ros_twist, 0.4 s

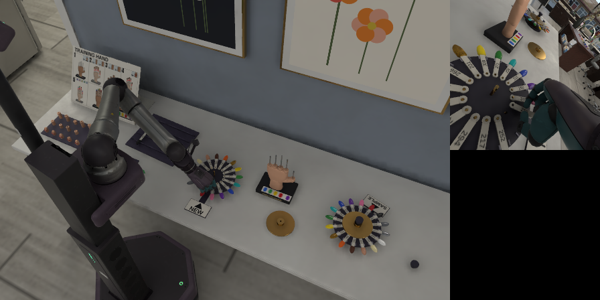R 337 -212 48, 2 0 -100, 10 -99 0, 1, tips 17 35 106, 19 57 108, 7 45 63, -10 42 56, -22 41 51. Base. Camera -384 -880 1501, 50 39 -78, 57 -82 -4

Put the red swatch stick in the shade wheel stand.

twist: {linear: {x: -0.001, y: -0.001, z: -0.017}, angular: {x: 0.01, y: -0.05, z: 0.00}}
gripper: {position: 0.000}
thumb: {thumb_x: 0.000, thumb_y: 0.000, thumb_z: 0.000}
index: {index_x: 0.000, index_y: 0.000, index_z: 0.000}
middle: {middle_x: 0.000, middle_y: 0.000, middle_z: 0.000}
ring: {ring_x: 0.000, ring_y: 0.000, ring_z: 0.000}
little: {little_x: 0.000, little_y: 0.000, little_z: 0.000}
cmd_vel: {linear: {x: 0.000, y: 0.000}, angular: {z: 0.000}}
